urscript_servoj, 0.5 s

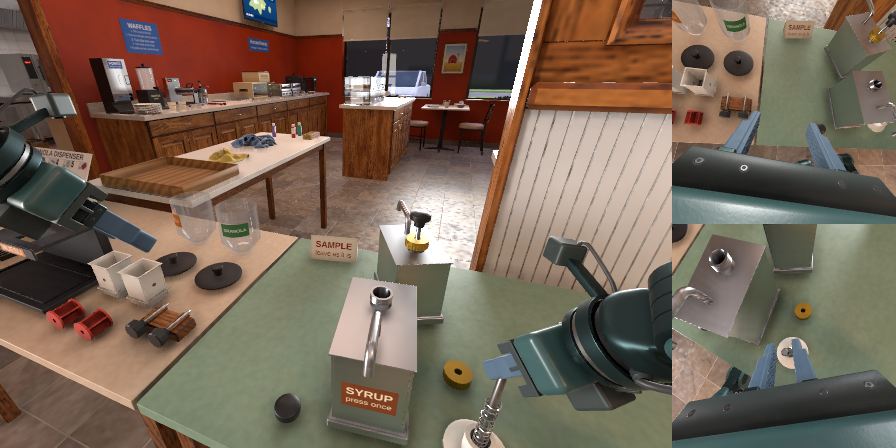R joints 62 47 -47 137 -113 97 46, 398 -132 190, 47 26 -84, 49 -87 0, 23. L joints 103 89 -67 123 -81 85 20, 399 348 314, 57 -19 -80, -30 -95 1, 64. Torso joints 278. Base. Head 11 26. Camera 119 18 497, 88 17 -44, 19 -98 0
servoj([1.0841, 0.8255, -0.8159, 2.3969, -1.9732, 1.6952, 0.8067]) # right
rq_move(203) # right
servoj([1.8048, 1.5524, -1.1726, 2.1496, -1.4122, 1.4791, 0.3491]) # left
rq_move(106) # left
set_torso([0.278])
set_base([0.000, 0.000, 0.0000])
set_head([0.1954, 0.4597])

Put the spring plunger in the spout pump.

servoj([1.0532, 0.8334, -0.8337, 2.4062, -2.0112, 1.6722, 0.8046]) # right
